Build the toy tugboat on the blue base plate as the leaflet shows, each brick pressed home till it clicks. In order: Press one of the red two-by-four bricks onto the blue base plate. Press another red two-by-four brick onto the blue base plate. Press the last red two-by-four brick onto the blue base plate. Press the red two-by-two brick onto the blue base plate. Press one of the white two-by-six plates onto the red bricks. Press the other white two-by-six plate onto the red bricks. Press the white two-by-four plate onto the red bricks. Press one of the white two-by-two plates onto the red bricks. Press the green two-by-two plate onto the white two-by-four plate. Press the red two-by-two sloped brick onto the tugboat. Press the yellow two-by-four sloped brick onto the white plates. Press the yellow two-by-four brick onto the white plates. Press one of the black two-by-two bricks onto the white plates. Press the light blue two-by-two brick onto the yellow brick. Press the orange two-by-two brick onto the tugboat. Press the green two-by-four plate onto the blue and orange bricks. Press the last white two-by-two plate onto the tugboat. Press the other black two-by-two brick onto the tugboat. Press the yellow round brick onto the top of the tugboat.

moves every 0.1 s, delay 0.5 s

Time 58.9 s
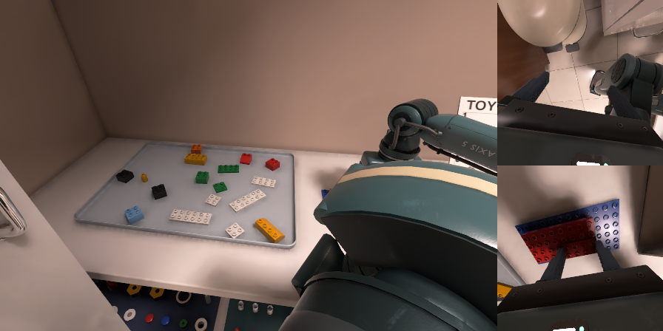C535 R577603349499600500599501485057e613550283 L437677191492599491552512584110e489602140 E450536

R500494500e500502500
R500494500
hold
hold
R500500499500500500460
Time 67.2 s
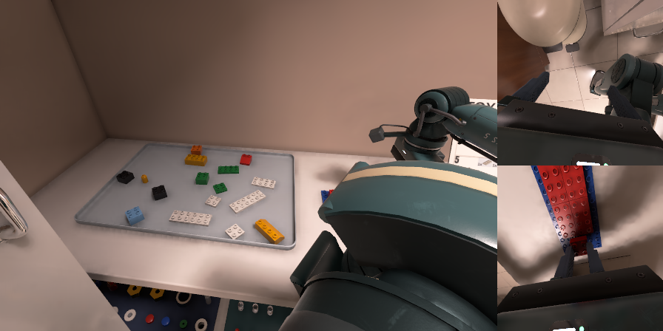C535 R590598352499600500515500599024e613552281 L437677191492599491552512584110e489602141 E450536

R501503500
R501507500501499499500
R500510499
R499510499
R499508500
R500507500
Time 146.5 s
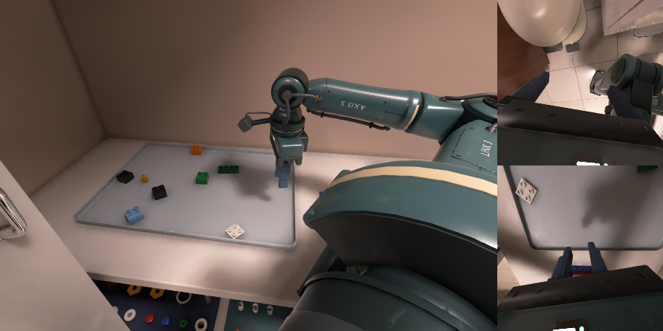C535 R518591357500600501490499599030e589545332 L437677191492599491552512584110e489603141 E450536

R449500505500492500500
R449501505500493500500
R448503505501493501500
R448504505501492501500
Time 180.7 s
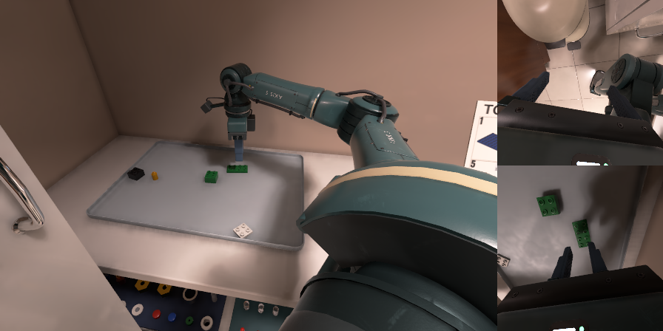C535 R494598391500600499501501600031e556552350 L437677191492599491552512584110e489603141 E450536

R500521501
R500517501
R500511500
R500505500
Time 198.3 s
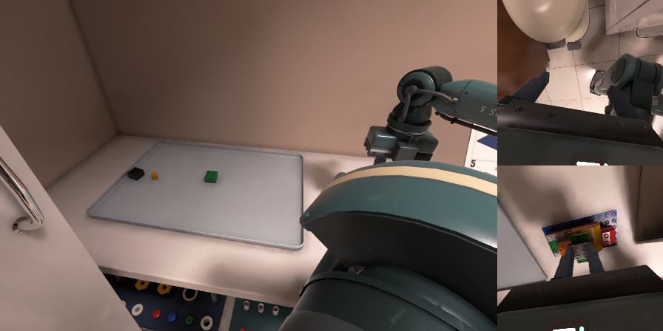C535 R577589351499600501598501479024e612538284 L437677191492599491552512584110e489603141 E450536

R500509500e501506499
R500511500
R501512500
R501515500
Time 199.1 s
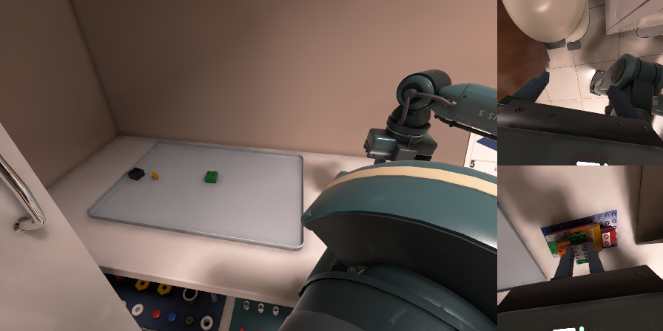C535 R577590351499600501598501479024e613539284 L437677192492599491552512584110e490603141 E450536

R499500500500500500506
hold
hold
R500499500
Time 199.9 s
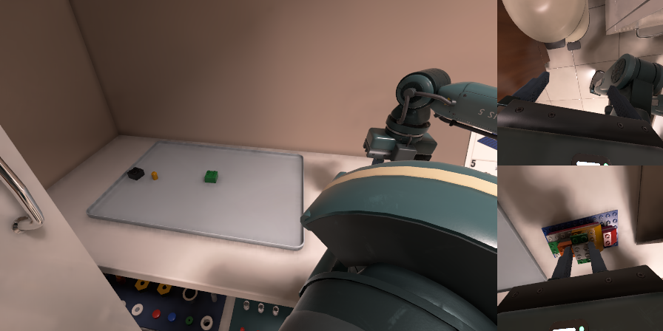C535 R577590351499600501598501479030e613539284 L437677191492599491552512584110e489603141 E450536

R452495520500505500500e490501546
R448498521500506500500e485501551
R447500521500506500500e480503553
R448500522500506500500
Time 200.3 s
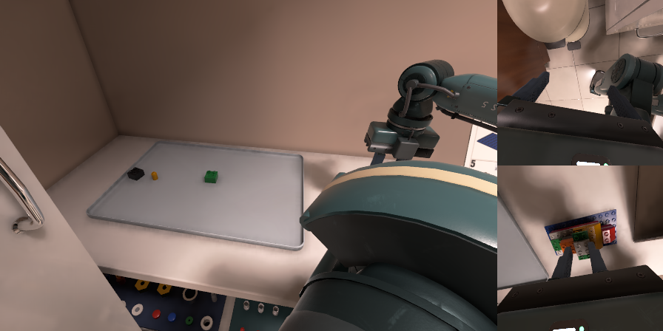C535 R575586351499600501598501479030e612538284 L437677191492599491552512584110e489603141 E450536

R448500521500505500500
R448500521500505500500
R448501521500506500500
R448501521500506500500
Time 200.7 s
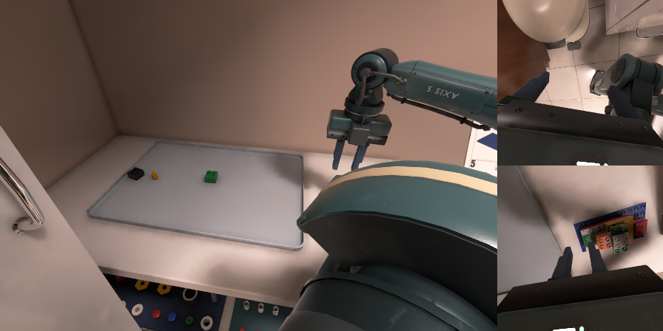C535 R554584359499600501596501472030e608537302 L437677191492599491552512584110e489603141 E450536

R448500521501505500500
R448500521501505500500
R448500521500506500500
R448500521500506500500
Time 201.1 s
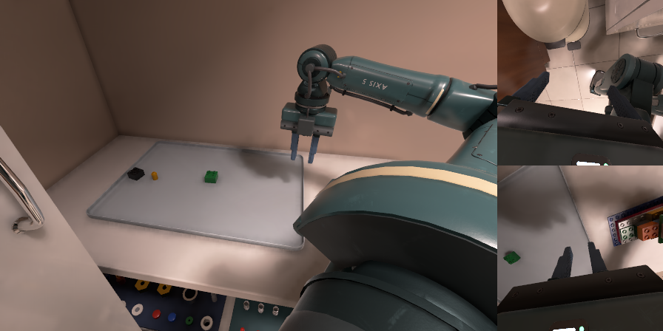C535 R532583368499600500593501464030e596540324 L437677191492599491552512584110e489603141 E450536

R448500521501505500500e447506521
R447500521501505500500
R447500522501506500500
R448501521501506500500
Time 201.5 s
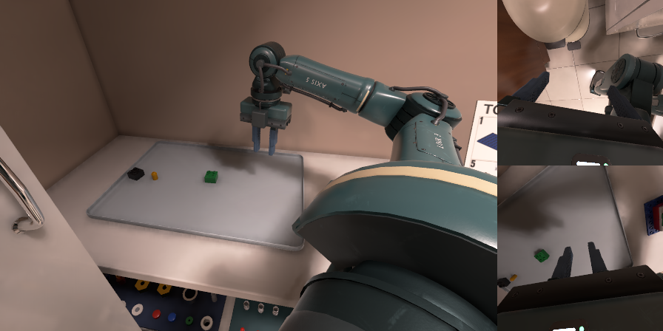C535 R509583377500600500590500456030e576547342 L437677191492599491552512584110e489603141 E450536

R448500522501505501500
R448500522501505501500
R453500520500505500500
R462501516501504500500
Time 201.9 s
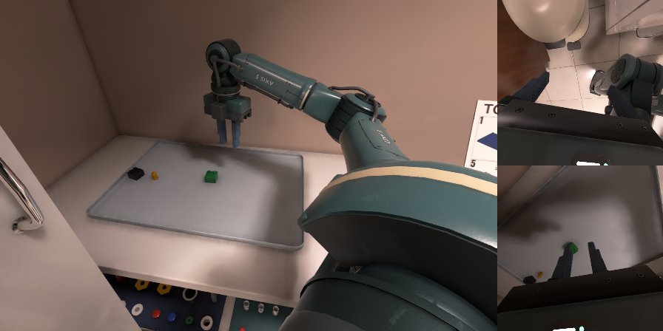C535 R486583386500600500586500448030e552551351 L437677191492599491552512584110e489603141 E450536

R478500510
hold
hold
hold
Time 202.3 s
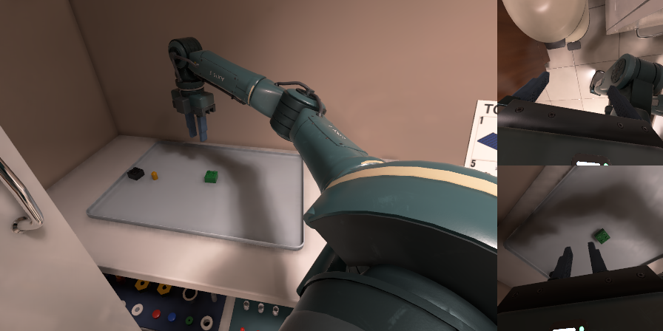C535 R464583395500600499581499441030e525549352 L437677191492599491552512584110e489602141 E450536

hold
hold
hold
hold
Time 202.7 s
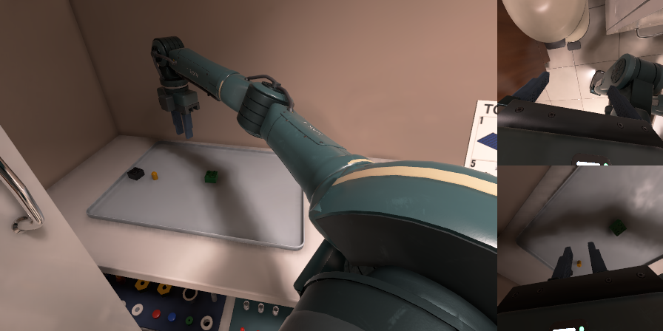C535 R456583398500600500579500439030e510545349 L437677191492599491552512584110e489603141 E450536

R501501500
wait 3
B500500505
B500500519
B500500537
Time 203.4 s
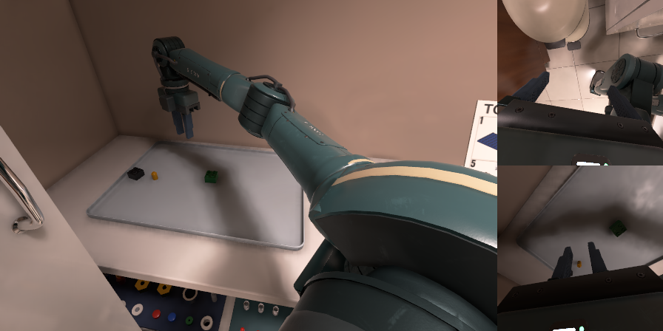C535 R456584398500600500579500439030e511545349 L437677191492599491552512584110e489603141 E450536

B500500551
B500500557
B500500554
B500500542
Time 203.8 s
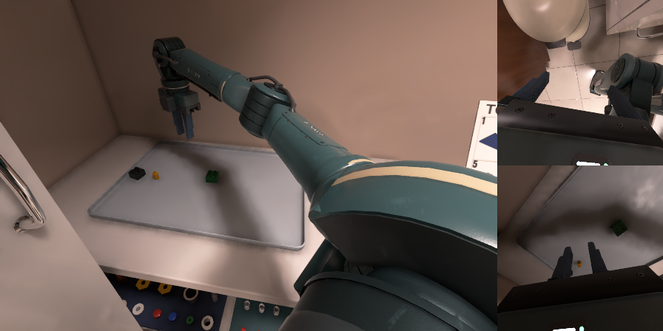C535 R456584398500600500579500439030e511545349 L437677191492599491552512584110e489602141 E450536

B500500524
hold
hold
hold
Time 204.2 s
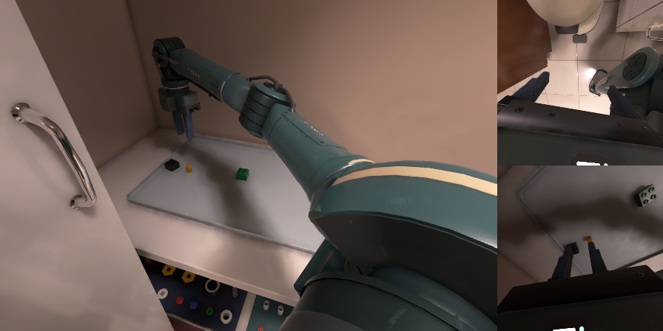C535 R456584398500600500579500439030e513545349 L437677191492599491552512584110e488603141 E450536

hold
hold
R500508500
R501518501
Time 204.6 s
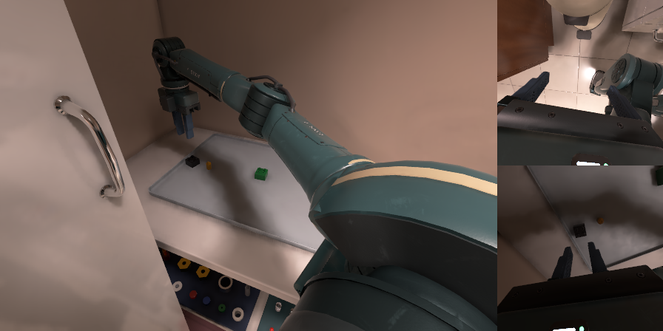C535 R456584398500600500579500439030e510545349 L437677191492599491552512584110e489602141 E450536

R501527502
R501531501
R500531501
R501528501
R501522500
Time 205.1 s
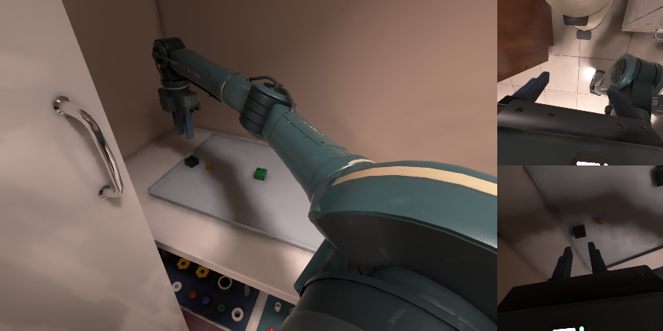C535 R456585398500600500579500439030e511546349 L437677191492599491552512584110e489603141 E450536

R500516500
R500509500
R500505500
hold
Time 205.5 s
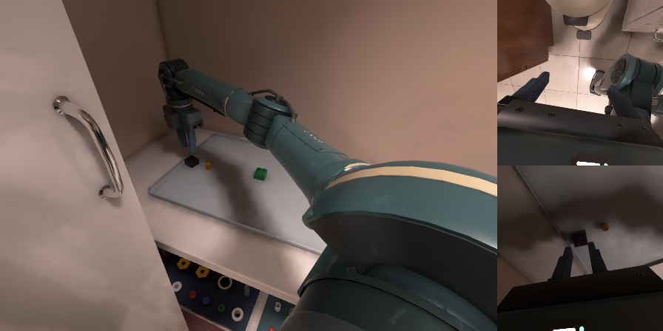C535 R457597399500600500579500439030e512552349 L437677191492599491552512584110e489602141 E450536

hold
R500500500500500500483
hold
hold
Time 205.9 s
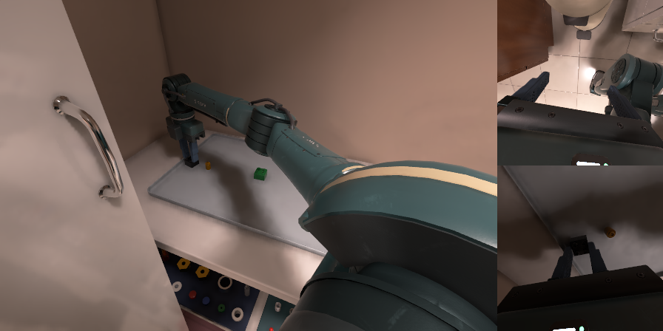C535 R457605399500600500579500439030e513555349 L437677191492599491552512584110e489603141 E450536

hold
hold
hold
R500493500
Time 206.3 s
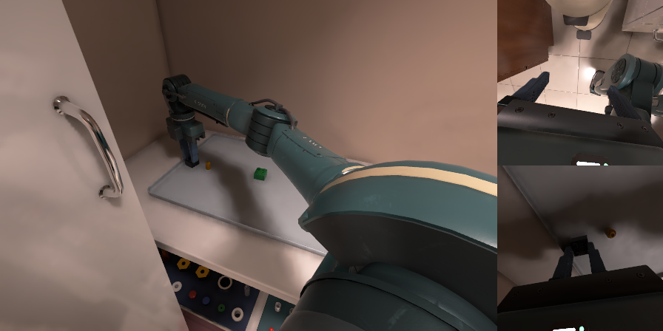C535 R457605399500600500579500439025e513555349 L437677191492599491552512584110e489603141 E450536

R501483500
R505469498500499500500
R512461495500497500500
R523460490500496500500
R533464486500495500500
R540473482499495500500
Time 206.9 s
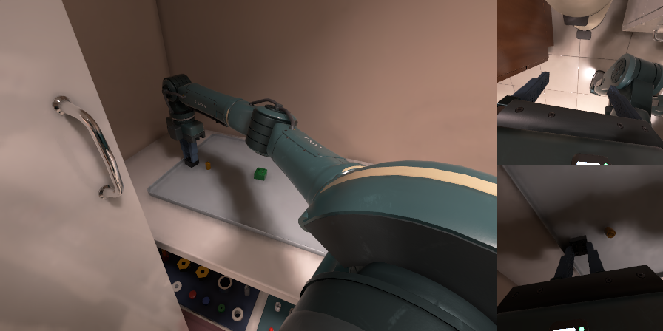C535 R457604399500600500579500439024e513555349 L437677191492599491552512584110e489603141 E450536

R544481480499495499500
R547490479499495499500e555497498
R549495478499494500500e555495495
R549498478499494500500
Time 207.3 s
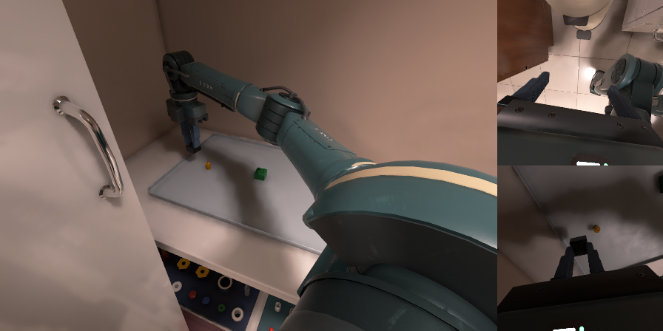C535 R462589397500600501582501442024e521550351 L437677191492599491552512584110e489603141 E450536

R549500478499495500500
R549500478499495500500
R549501478499495500500
R549501478499495500500
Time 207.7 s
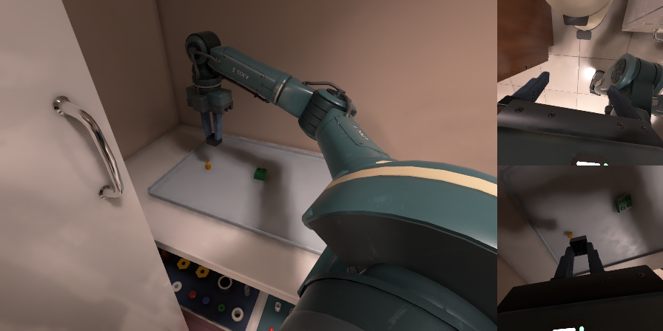C535 R481580389500600501586501449024e543549353 L437677191492599491552512584110e489603141 E450536

R549500478499495499500
R549499478499495499500
R548500479499495500500
R548500479499494500500
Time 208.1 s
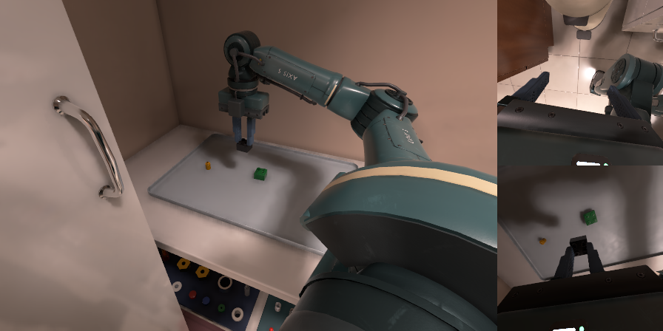C535 R502579379500600501590501456024e566548347 L437677191492599491552512584110e489603141 E450536

R549500478499494500500
R548500478500495500500e531494454
R548500479500495500500
R548500479499495500500
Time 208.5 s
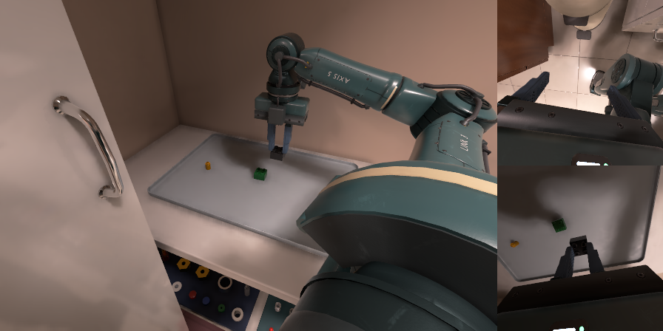C535 R523579370500600501593500462024e586544334 L437677191492599491552512584110e489602141 E450536

R548500479499495500500
R543500481500496500500
R535500484500497499500
R520500491500498499500
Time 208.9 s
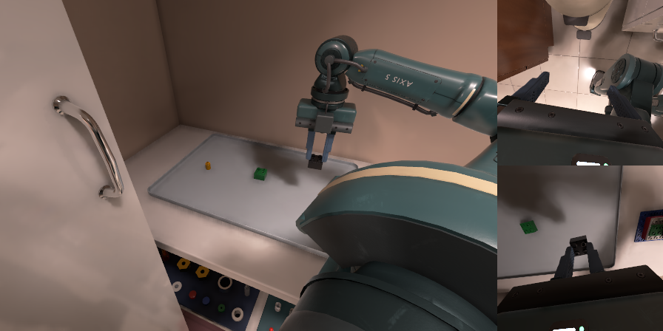C535 R544579361500600501595500470024e602539315 L437677191492599491552512584110e489603141 E450536

hold
hold
hold
B500500499
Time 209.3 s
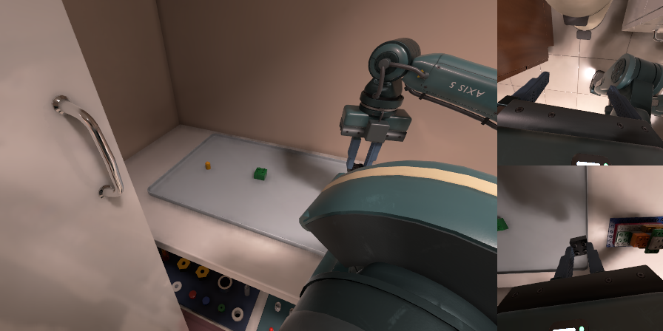C535 R562579353499600500597501477024e611538294 L437677191492599491552512584110e489602141 E450536

B500500489
B500500472
B500500455
B500500446
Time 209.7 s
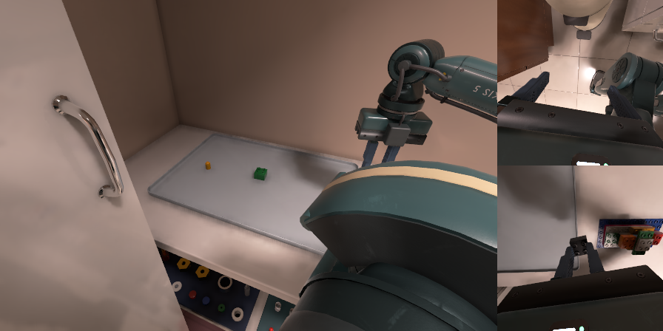C535 R569579350500600501598500479024e612538289 L437677191492599491552512584110e489602141 E450536

B500500445
B500500452
B500500466
B500500485
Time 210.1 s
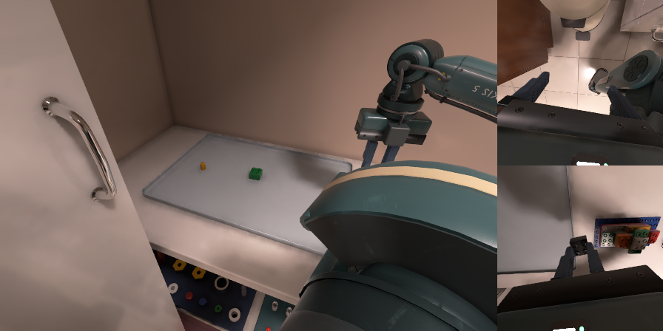C535 R569579350500600500598500479024e612538289 L437677191492599491552512584110e489602141 E450536

hold
hold
hold
hold
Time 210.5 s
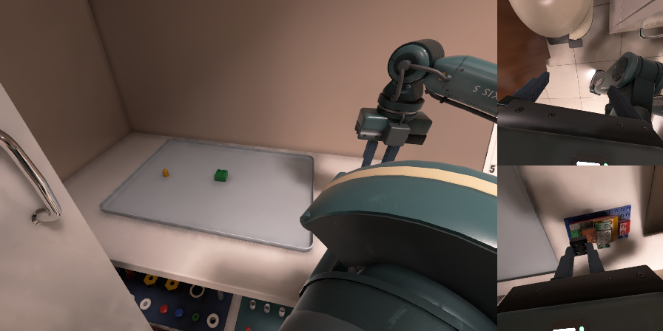C535 R569579350500600501598500479024e612538289 L437677191492599491552512584110e489603141 E450536

R500504500
R499509499
R499511499501500501500
R500510500
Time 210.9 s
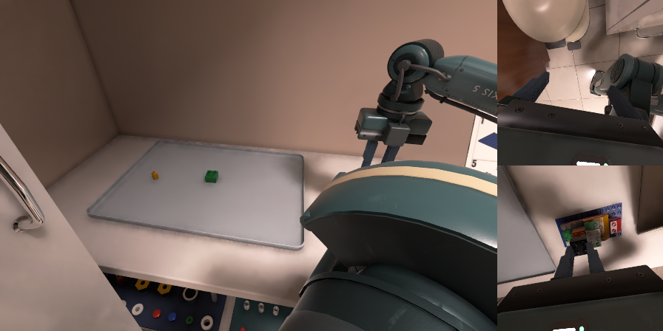C535 R569579350500600501598500479024e612538289 L437677191492599491552512584110e489602141 E450536

R500510500
R500510500
R500507500
R501504500
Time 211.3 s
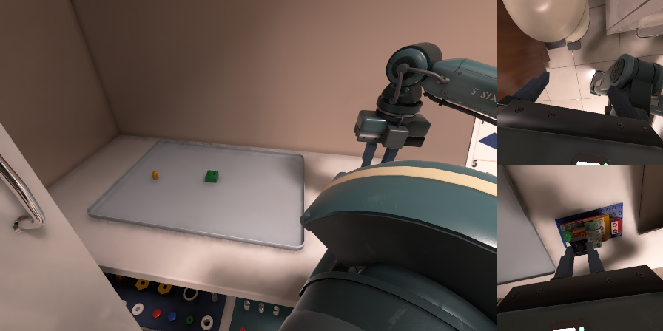C535 R569581350500600501598500479024e612538289 L437677191492599491552512584110e489602141 E450536

R501503500
R500504500
R500503499
hold
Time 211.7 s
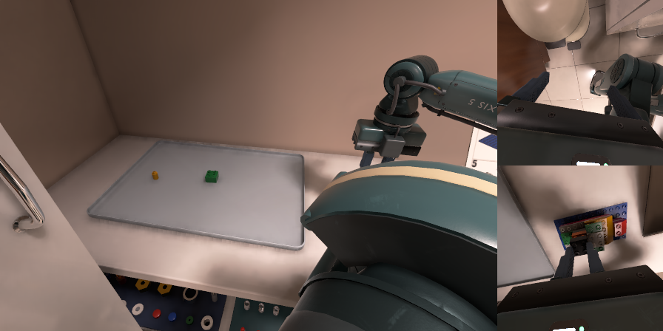C535 R569585350499600501598501479024e612539288 L437677191492599491552512584110e489602141 E450536

hold
R501501501
R501504501
R500507500
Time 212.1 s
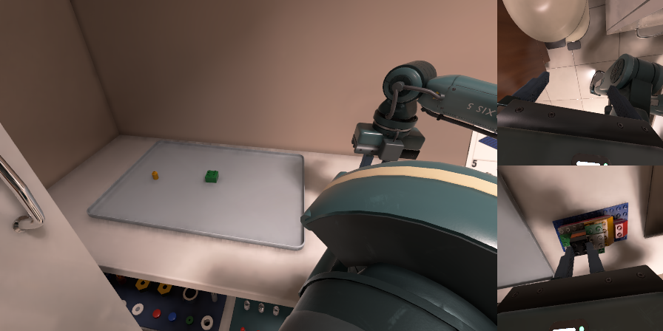C535 R569587350499600501598501479024e612539287 L437677191492599491552512584110e489602141 E450536

R500509500
R501511500
R501512500
R501515500e500504500
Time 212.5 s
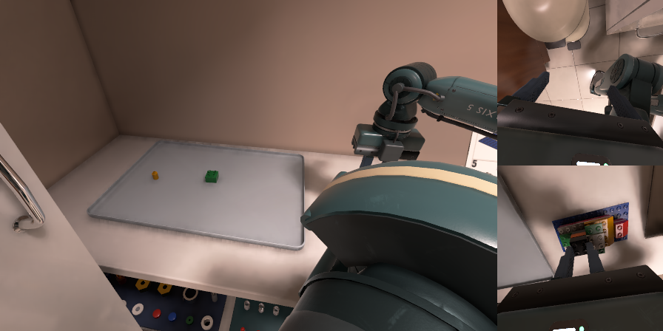C535 R570587350499600501598501479024e612539287 L437677191492599491552512584110e489602141 E450536

Re501506499
hold
hold
hold
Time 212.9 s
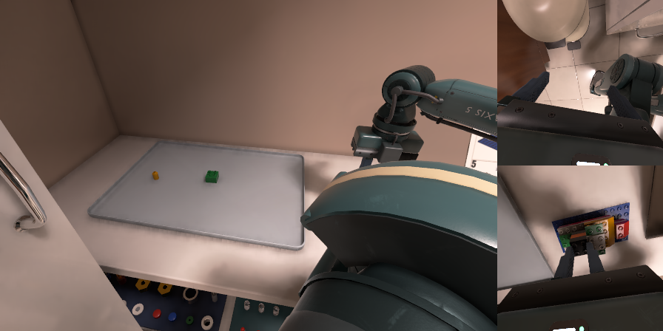C535 R570588350499600502598501479024e612539287 L437677192492599491552512584110e490603141 E450536

R501508500
R500502500498500500510
R500500500499500500506
hold
R500500499500500500500
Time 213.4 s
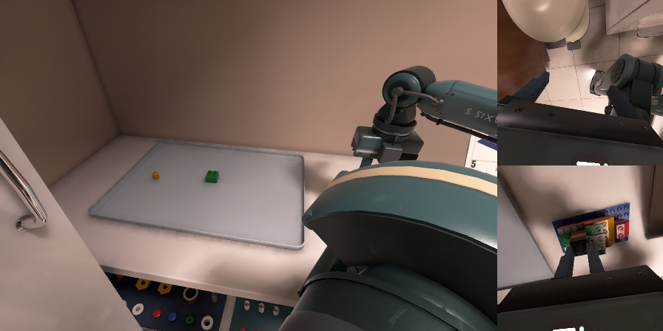C535 R570588350499600503598501479024e613540288 L437677192492599491552512584110e490603141 E450536

R500499500
R500491500
R497484501
R481486505
